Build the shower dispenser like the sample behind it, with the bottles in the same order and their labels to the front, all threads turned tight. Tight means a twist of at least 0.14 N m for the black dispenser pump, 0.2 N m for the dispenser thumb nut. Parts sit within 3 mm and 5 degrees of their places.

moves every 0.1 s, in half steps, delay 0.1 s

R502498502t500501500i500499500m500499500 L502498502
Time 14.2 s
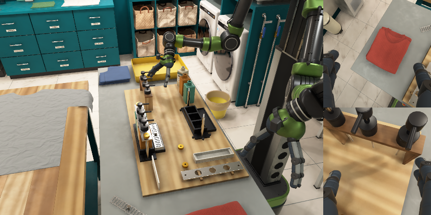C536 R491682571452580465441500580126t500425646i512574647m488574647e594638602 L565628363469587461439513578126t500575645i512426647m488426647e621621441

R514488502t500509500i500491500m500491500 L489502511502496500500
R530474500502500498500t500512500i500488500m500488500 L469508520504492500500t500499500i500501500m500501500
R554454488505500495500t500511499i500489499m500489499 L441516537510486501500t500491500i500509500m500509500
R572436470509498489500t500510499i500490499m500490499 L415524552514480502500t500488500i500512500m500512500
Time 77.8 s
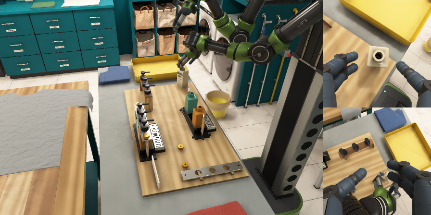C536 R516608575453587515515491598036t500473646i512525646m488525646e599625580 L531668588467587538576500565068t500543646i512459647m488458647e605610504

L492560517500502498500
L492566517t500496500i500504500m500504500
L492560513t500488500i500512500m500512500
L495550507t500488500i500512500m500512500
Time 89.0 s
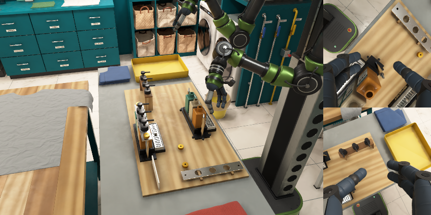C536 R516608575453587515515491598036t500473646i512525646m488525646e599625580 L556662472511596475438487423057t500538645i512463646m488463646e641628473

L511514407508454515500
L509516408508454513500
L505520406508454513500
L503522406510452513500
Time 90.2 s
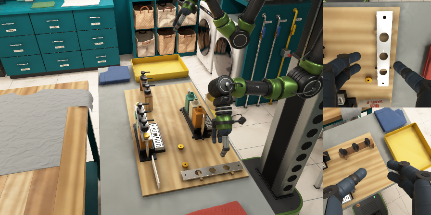C536 R516608575453587515515491598036t500473646i512525646m488525646e599625580 L552678428501600498513498401057t500538645i512463646m488463646e633627466

L479534477
hold
hold
L502500500
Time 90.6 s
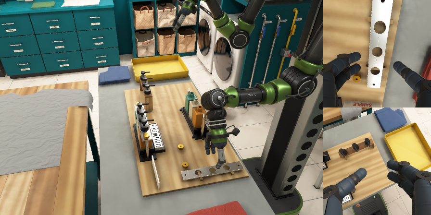C536 R516608575453587515515491598036t500473646i512525646m488525646e599625580 L547685423500600500521500402057t500538645i512463646m488463646e627625463

hold
hold
hold
hold
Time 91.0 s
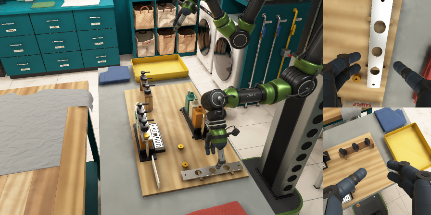C536 R516608575453587515515491598036t500473646i512525646m488525646e599625580 L547685423500600500521500402057t500538645i512463646m488463646e627625463

hold
L502500502
hold
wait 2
L502522500
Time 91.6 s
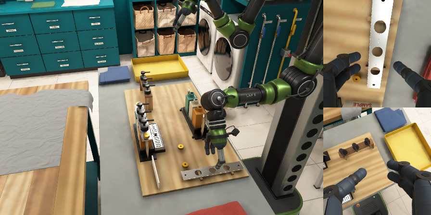C536 R516608575453587515515491598036t500473646i512525646m488525646e599625580 L547685423500600500521500402057t500538645i512463646m488463646e627625463

L502546500502502500500
L502566500
L502572500t500496500i500504500m500504500
L502566500t500488500i500512500m500512500
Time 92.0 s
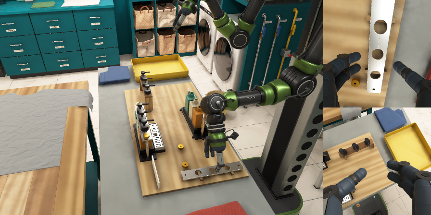C536 R516608575453587515515491598036t500473646i512525646m488525646e599625580 L547691423500600500521500402057t500538645i512463646m488463646e626625463

L502552500i500512500
L502532500t500496500i500503500m500503500
Lt500487497i500510498m500511498
L504508502t500489497i500508498m500508498
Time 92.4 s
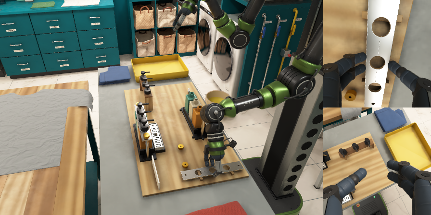C536 R516608575453587515515491598036t500473646i512525646m488525646e599625580 L547701423500600501520500402040t500529645i512472647m488472646e624625463

Lt500488497i500510498m500510498
Lt500488497i500511498m500510498
Li500511497m500511497
L504498500t500486496i500512497
L504476500
L501450506500504500500t500485496i500513497m500512497
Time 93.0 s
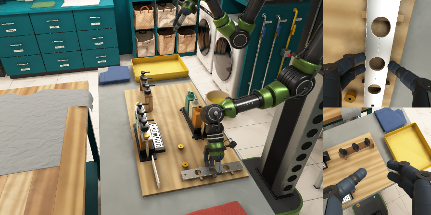C536 R516608575453587515515491598036t500473646i512525646m488525646e599625580 L547701423500600501520501402037t500527645i512473646m488473646e625625463

L497416524500514502500t500484495m500513497
L496394548500526500500
L496394570500538500500t500482494i500515496m500514496
L494402584500546500500
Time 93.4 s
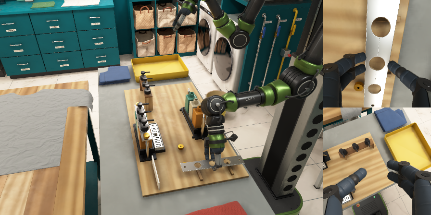C536 R516608574453587515515491598036t500473646i512525646m488525646e599625580 L546691426500600500515500401037t500527645i512473646m488473646e628626464

L493418592500550500500t500481494i500516496m500516496
L491428594500552500500t500480493i500517495m500517495
L491438594500552500500
L491446592502552500500t500486495i500513496m500513496
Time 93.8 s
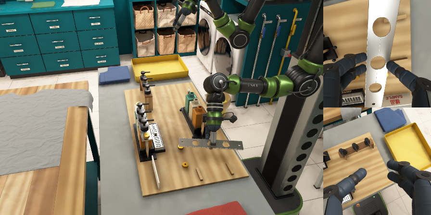C536 R516608575453587515515491598036t500473646i512525646m488525646e599625580 L545675442500600500485500401010t500512640i512485643m488485643e634627468

L491450592502552500500t500515507i500489504m500489504
L492460580502544500500
L496474552500530500500t500516506
hold
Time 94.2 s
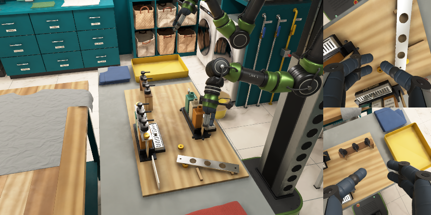C536 R516608575453587515515491598036t500473646i512525646m488525646e599625580 L543668454500600500461500408020t500518644i512481645m488481645e635627470

hold
L502498502
hold
Lt500502500i500498500m500498500
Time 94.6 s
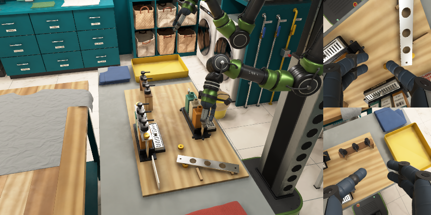C536 R516608575453587515515491598036t500473646i512525646m488525646e599625580 L543667458500600500455500411031t500525646i512476646m488476646e636628470

L504508486500496504500t500510500i500490500m500490500
L504520468499492512500t500513500i500487500m500487500
L507540440496484520500
L508556416495478524500
L508568402496472514500
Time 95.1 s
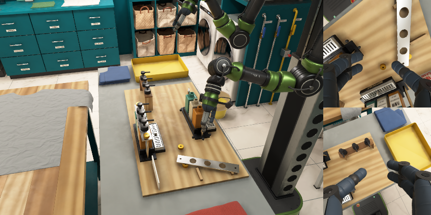C536 R516608575453587515515491598036t500473646i512525646m488525646e599625580 L543669454495600499458497409053t500536646i512466646m488466646e638628470

L507572396500472498500
L503564408504474486500
L503550424504480484500
L502532450503486488500
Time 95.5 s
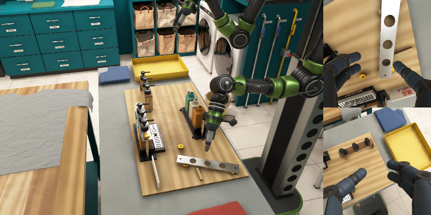C536 R516608575453587515515491598036t500473646i512525646m488525646e599625580 L544681438493600498472496404057t500538646i512464646m488464646e638628468

L503516472501492492500
hold
hold
hold
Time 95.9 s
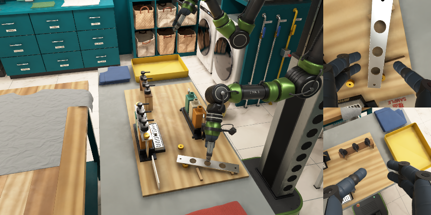C536 R516608575453587515515491598036t500473646i512525646m488525646e599625580 L544685431499600499478499402057t500538646i512464646m488464646e633627466

hold
L500516500
L500532502500500502500
L500550502
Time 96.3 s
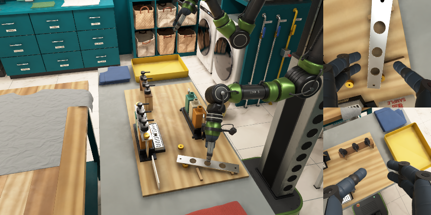C536 R516608575453587515515491598036t500473646i512525646m488525646e599625580 L544686431499600499478499402057t500538646i512464646m488464646e633627466

L500560502
L502560500
L502554500t500496500i500504500m500504500
L502546500t500488500i500512500m500512500
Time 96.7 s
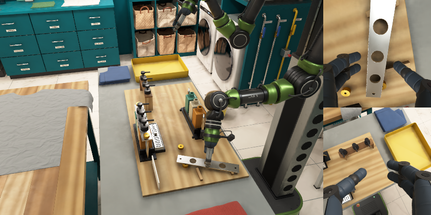C536 R516608575453587515515491598036t500473646i512525646m488525646e599625580 L543695432498600499478499402057t500538646i512464646m488464646e632627466

L502536500t500488500i500512500
L502522500t500492498i500506499m500506499
Lt500483494i500513497m500513497
Lt500472488i500521493m500521493
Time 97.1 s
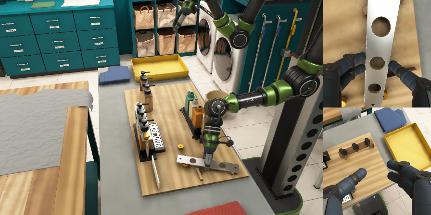C536 R516608575453587515515491598036t500473646i512525646m488525646e599625580 L543700431498600499478499402039t500528646i512473647m488472646e631627466

Lt500470487i500524492m500524492
Li500525492m500525492
hold
Lt500472489
L504490500
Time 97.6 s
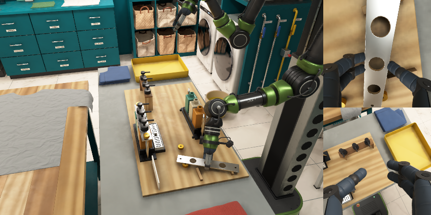C536 R516608575453587515515491598036t500473646i512525646m488525646e599625580 L543701431498600499478499402035t500526644i512473646m488473646e631627466

L504480500
L502472500
L502470500
L502476500
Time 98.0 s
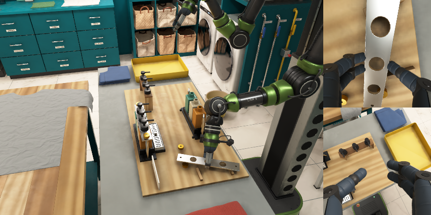C536 R516608575453587515515491598036t500473646i512525646m488525646e599625580 L543698431498600499478499402036t500526644i512473646m488473646e632627466

hold
L502492500
hold
hold
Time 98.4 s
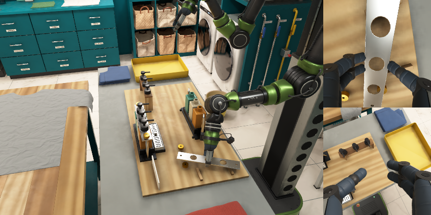C536 R516608575453587515515491598036t500473646i512525646m488525646e599625580 L543696432498600499478499402036t500526644i512473646m488473646e632627466

L501474506500502500500
L500446516500506500500
L497418538500518500500
L496400564500530500500
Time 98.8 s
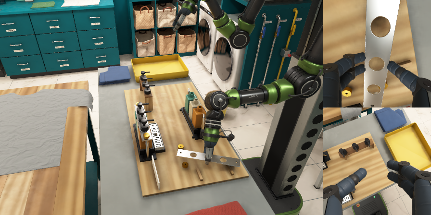C536 R516608575453587515515491598036t500473646i512525646m488525646e599625580 L543690434498600499475499403036t500526644i512473646m488473646e633627467

L493396588500540498500
L494402602500546498500
L493412610500550498500
L492422614502552498500
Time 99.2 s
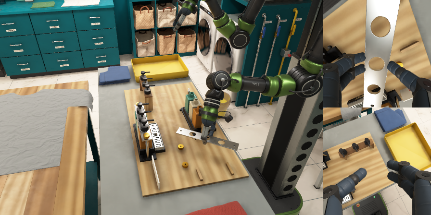C536 R516608575453587515515491598036t500473646i512525646m488525646e599625580 L542676446499600499456499410036t500526644i512473646m488473646e636628469

L492430616502552498500
L492438616502552498500
L492446616502552498500
L492452616502552498500
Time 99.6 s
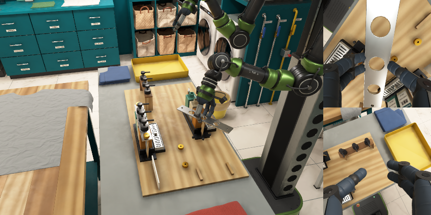C536 R516608575453587515515491598036t500473646i512525646m488525646e599625580 L540665465500600500432499426036t500526644i512473646m488473646e637628471

L492458616502552498500
L492464614502552498500
L492474614502552498500t500473490i500526491m500525491
L492488612502552498500
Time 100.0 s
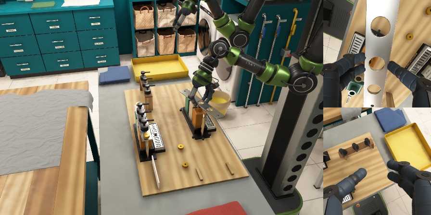C536 R516608575453587515515491598036t500473646i512525646m488525646e599625580 L539659484501600500414501449036t500526644i512473646m488473646e635627473

L493512608502550500500
L494536596502544500500
L498554568502530500500
L499556538502518500500
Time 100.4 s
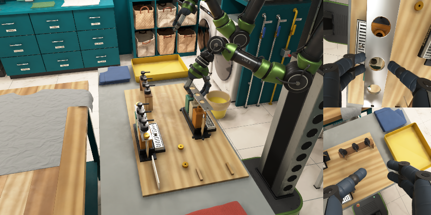C536 R516608575453587515515491598036t500473646i512525646m488525646e599625580 L537661500502600500404501473036t500526644i512474646m488473646e632627476

L502542516
hold
hold
L502500498
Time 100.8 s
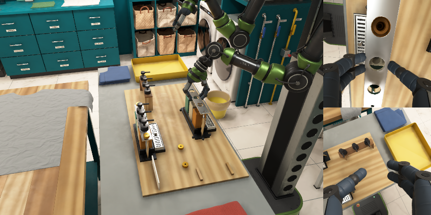C536 R516608575453587515515491598036t500473646i512525646m488525646e599625580 L537668504502600501402502479036t500526644i512474646m488473646e633627476

hold
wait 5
L504504497498500500500
L504510497498500498500
L504512497
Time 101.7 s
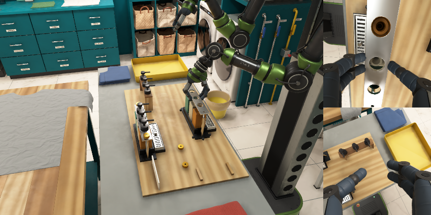C536 R516608575453587515515491598036t500473646i512525646m488525646e599625580 L537668504502600500402502479036t500526644i512474646m488473646e633627476

L504512498
hold
hold
hold
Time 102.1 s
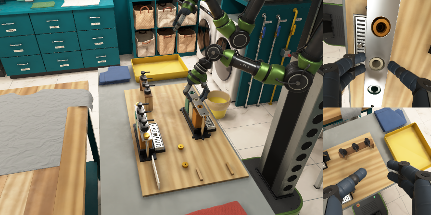C536 R516608575453587515515491598036t500473646i512525646m488525646e599625580 L537670503503600500402502479036t500526644i512474646m488474646e633627476

hold
hold
L502508498t500486496i500513496m500513496
L502516498t500501500i500501500m500501500
L502516498t500501500i500499500m500499500
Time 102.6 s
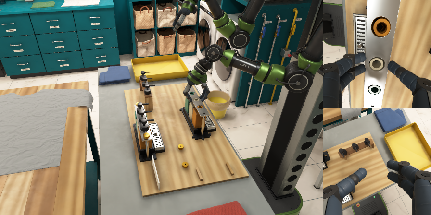C536 R516608575453587515515491598036t500473646i512525646m488525646e599625580 L537671504503600500402503479036t500527644i512473646m488473646e633627476

L502510498t500502500i500497500m500497500
Lt500502500i500496500m500496500
Lt500505500i500494500m500494500
Lt500505500i500495500
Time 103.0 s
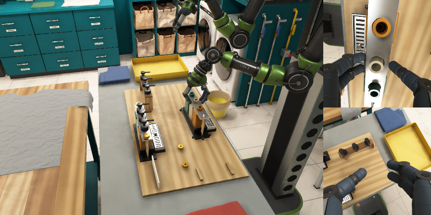C536 R516608575453587515515491598036t500473646i512525646m488525646e599625580 L537673503503600500402503479042t500529644i512471646m488471646e633627476

L502496500t500505501i500496500m500496500
L502476500
L500450496500500502500t500497500i500504500m500504500
L496424483503498510500t500495500
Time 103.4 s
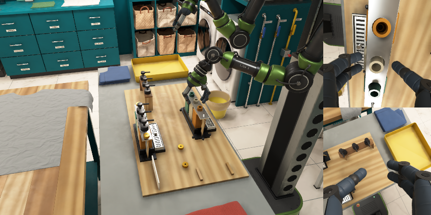C536 R516608575453587515515491598036t500473646i512525646m488525646e599625580 L537672503503600500402503479052t500535645i512466646m488466646e633627476

L490408467506496521500i500505500
L480424435507492529500t500496500i500505500m500504500
L469450408506488535500t500496500i500504500m500504500
L459486386502486531500m500502500
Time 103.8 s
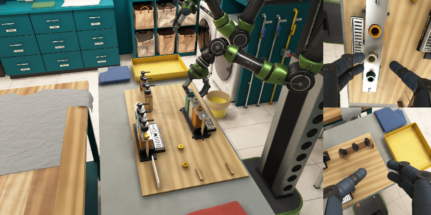C536 R516608575453587515515491598036t500473646i512525646m488525646e599625580 L535660499494600502403494477042t500530645i512471646m488470646e635627475

L454512378499484524500t500487497i500510498m500509498
L453536375497484512500t500497500i500503500m500502500
L452554379496484502500t500502501i500499501m500500501
L451568385497484490500i500496501
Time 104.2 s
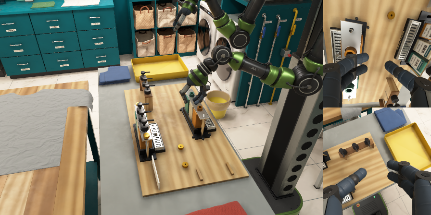C536 R516608575453587515515491598036t500473646i512525646m488525646e599625580 L527661478480598502407481468028t500522644i512478646m488476646e637628471

L456580396498486480500
L461592409499488474500
L469596426499490472500
L480586447501494478500
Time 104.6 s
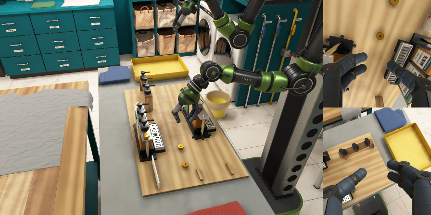C536 R516608575453587515515491598036t500473646i512525646m488525646e599625580 L520672464489599500408490462035t500527646i512474647m488474647e629626470

L490568469500496484500
L498544486
hold
hold
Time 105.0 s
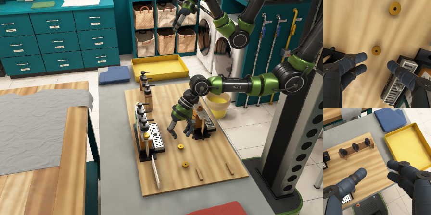C536 R516608575453587515515491598036t500473646i512525646m488525646e599625580 L517685457500600500409500459035t500527646i512474647m488474647e620624468

hold
hold
hold
L502524500
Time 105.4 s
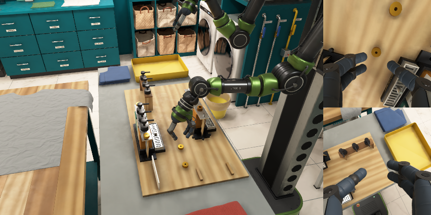C536 R516608575453587515515491598036t500473646i512525646m488525646e599625580 L517686457500600500409500459035t500527646i512474647m488474647e620624468

L502548502
L502568502
L502572502t500496500i500504500m500504500
L502566500502500500500t500489500i500511500m500511500
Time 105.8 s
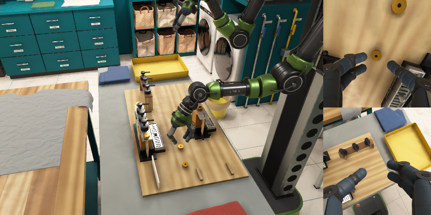C536 R516608575453587515515491598036t500473646i512525646m488525646e599625580 L517693457500600500409500459035t500527646i512474647m488474647e619623468

L502554500t500496499i500503499m500503499
L504534498t500498500i500502500m500503500
L504516500t500499500i500501500m500501500
Lt500495499i500504499m500504499
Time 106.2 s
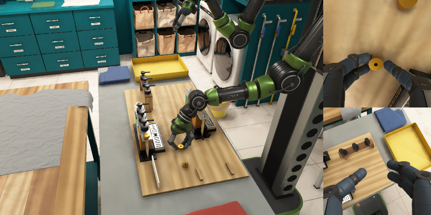C536 R516608575453587515515491598036t500473646i512525646m488525646e599625580 L517702457501600501409501459023t500520645i512480646m488480646e616622468

Lt500497500i500503500m500503500
Lt500499500i500501500m500501500
Lt500497499i500502499m500503499
L502496500t500493497i500505498m500505498
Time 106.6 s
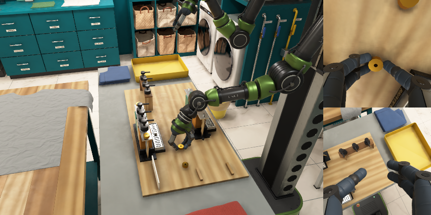C536 R516608575453587515515491598036t500473646i512525646m488525646e599625580 L517702457500600501409501459020t500519645i512482646m488482647e616622468

L502478502t500492497i500506498m500506498
L503452508m500506498
L507424527500498502500
L512404548
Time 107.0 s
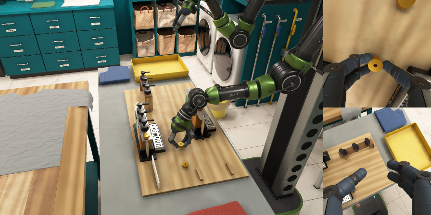C536 R516608575453587515515491598036t500473646i512525646m488525646e599625580 L517696458500600501409500459018t500517645i512482646m488482646e618623469

L516398570500496500500
L520398587500496500500
L522406601500494498500
L521412609500494500500
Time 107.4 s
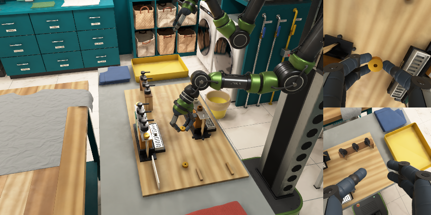C536 R516608575453587515515491598036t500473646i512525646m488525646e599625580 L519682469499600500410500457018t500517645i512482646m488482646e622624471

L522420614500494498500
L524424618500494500500
L526430620500492500500
L525434624
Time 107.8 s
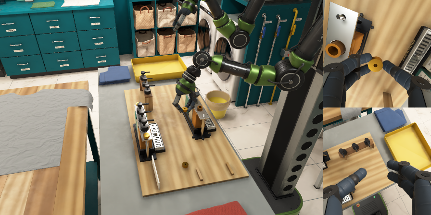C536 R516608575453587515515491598036t500473646i512525646m488525646e599625580 L523668490499600500412499453018t500517645i512482646m488482646e622624477

L525442626502492498500
L526448630502492498500
L526458632
L526472632500494500500
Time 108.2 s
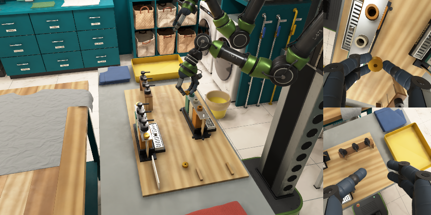C536 R516608575453587515515491598036t500473646i512525646m488525646e599625580 L527660508500600500413500450018t500517645i512482646m488482646e620623482

L527498622500494500500
L523524608500494500500
L517542575
L511548542
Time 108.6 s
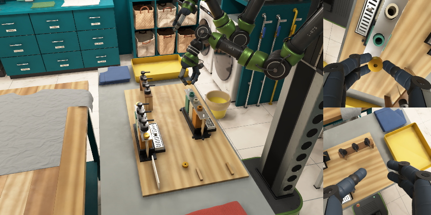C536 R516608575453587515515491598036t500473646i512525646m488525646e599625580 L530661527500600500415500447018t500517645i512482646m488482646e618621490

L506536517502498500500
L503520504
hold
hold
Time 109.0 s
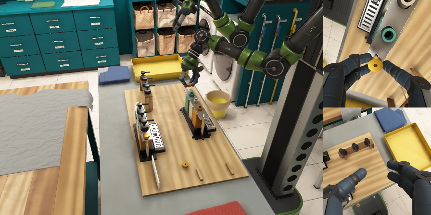C536 R516608575453587515515491598036t500473646i512525646m488525646e599625580 L531666531500600500416500446018t500517645i512482646m488482646e617620492

hold
hold
L504504498
L504510497500502500500
L504512497
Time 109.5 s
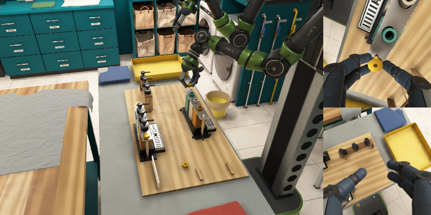C536 R516608575453587515515491598036t500473646i512525646m488525646e599625580 L531667531500600500416500446018t500517645i512482646m488482646e618620492

L502512496
L502508498
hold
hold
